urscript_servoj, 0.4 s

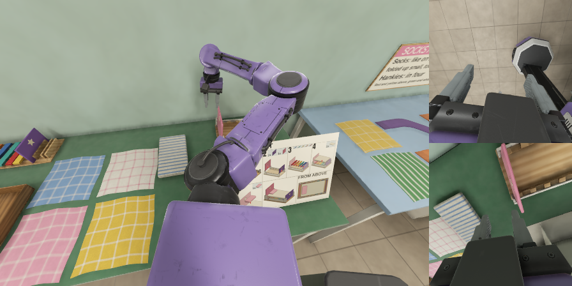R joints 68 137 103 91 -41 -106 79, 113 -719 252, 0 0 -100, -100 0 0, 40. L joints 92 113 120 124 -1 -159 85, 269 470 353, 0 0 -100, 0 -100 0, 94. Torso joints 754. Base. Head -86 48. Camera 55 -80 689, 5 -67 -74, -100 -7 0
servoj([1.1936, 2.3930, 1.7974, 1.5930, -0.7088, -1.8526, 1.3805]) # right
rq_move(147) # right
servoj([1.6081, 1.9765, 2.1024, 2.1715, -0.0183, -2.7809, 1.4921]) # left
rq_move(0) # left
set_torso([0.754])
set_base([0.000, 0.000, 0.0000])
set_head([-1.5008, 0.8378])

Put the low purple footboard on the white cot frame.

servoj([1.1918, 2.3898, 1.7972, 1.5937, -0.7105, -1.8503, 1.3829]) # right
servoj([1.6099, 1.9808, 2.1023, 2.1732, -0.0172, -2.7811, 1.4897]) # left
set_base([0.000, 0.000, 0.1831])
